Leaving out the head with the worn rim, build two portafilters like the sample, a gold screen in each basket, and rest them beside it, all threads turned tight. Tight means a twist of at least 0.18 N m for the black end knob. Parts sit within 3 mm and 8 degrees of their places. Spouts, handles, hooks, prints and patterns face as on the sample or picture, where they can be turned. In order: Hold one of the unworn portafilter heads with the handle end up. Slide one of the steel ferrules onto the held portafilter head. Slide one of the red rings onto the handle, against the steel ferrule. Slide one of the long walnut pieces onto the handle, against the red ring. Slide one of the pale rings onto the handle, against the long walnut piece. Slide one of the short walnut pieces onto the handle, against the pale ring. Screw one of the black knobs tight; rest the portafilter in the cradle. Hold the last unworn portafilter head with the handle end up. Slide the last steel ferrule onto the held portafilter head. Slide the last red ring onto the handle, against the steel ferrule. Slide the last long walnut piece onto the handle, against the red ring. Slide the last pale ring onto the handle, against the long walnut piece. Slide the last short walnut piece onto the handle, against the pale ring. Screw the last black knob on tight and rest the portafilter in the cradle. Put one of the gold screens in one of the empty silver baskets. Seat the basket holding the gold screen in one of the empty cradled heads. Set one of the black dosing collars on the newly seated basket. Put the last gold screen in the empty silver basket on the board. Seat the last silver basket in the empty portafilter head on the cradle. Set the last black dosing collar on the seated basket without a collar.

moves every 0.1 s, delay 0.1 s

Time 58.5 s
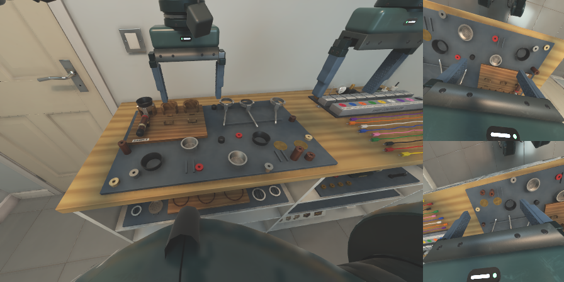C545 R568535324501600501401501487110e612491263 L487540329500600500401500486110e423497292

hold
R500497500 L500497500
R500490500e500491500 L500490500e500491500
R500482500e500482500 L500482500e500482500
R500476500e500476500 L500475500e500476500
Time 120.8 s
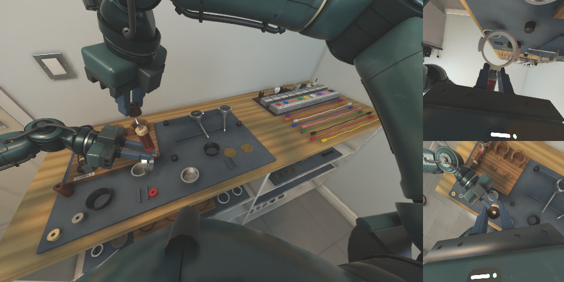C545 R455541320455587523542498591025e554504314 L455579320589544512486500599020e366543251

R498509501500500500500
R500510500
R501510500
R501506500
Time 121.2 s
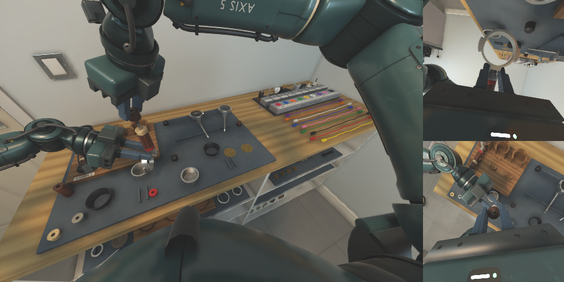C545 R454545321455587523542498591025e552506315 L455579320589544512486500599020e366543251

hold
hold
R500506500
R500512500
R500513500
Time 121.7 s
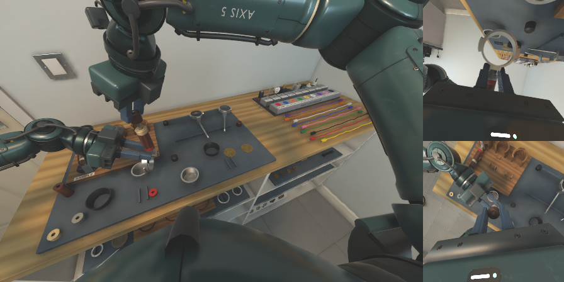C545 R454546321455587523542498591025e552507316 L455579320589544512486500599020e366543251

R500510500500500500514
R500506500
hold
hold
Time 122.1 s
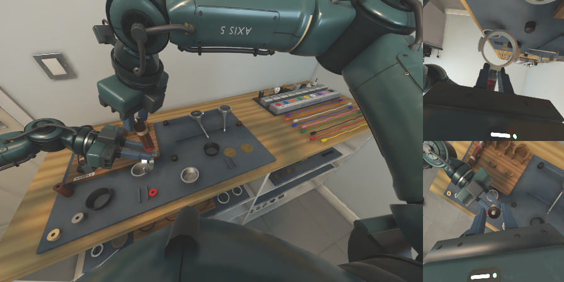C545 R454551321456587523542498591038e553509316 L455579320589544512486500599020e366543251

hold
hold
R509499496
R519498492
R528497488
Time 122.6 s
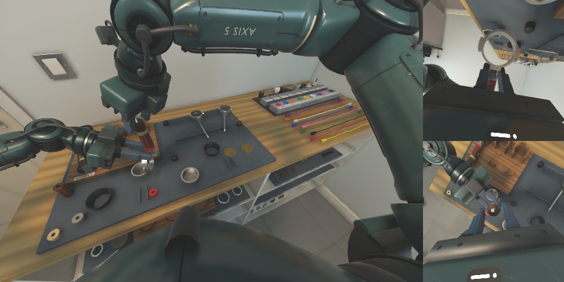C545 R456551320456587523542498591039e554509316 L455579320589544512486500599020e366543251

R530497486
R526498488
R518499492
R509500496
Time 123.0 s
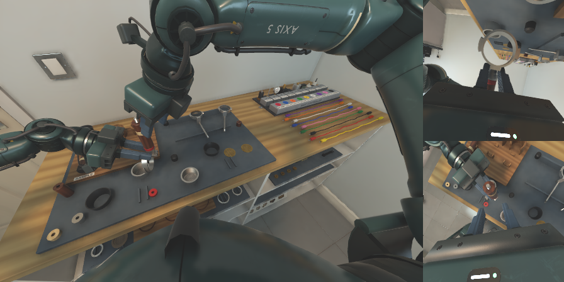C545 R467550315455587523542498591039e564508315 L455579320589544512486500599020e366543251

hold
hold
hold
B500499504
B500497516
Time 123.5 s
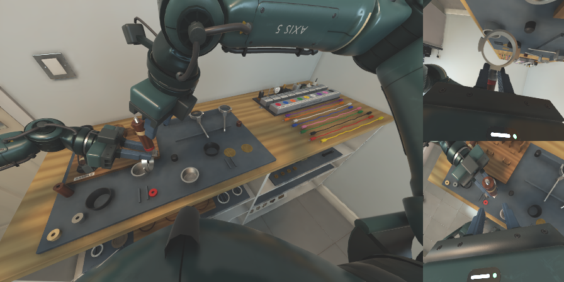C545 R469550314455587522542498591039e567508315 L455579320589544512486500599020e366543251

B501494532
B502492548
B502489560
B502488568
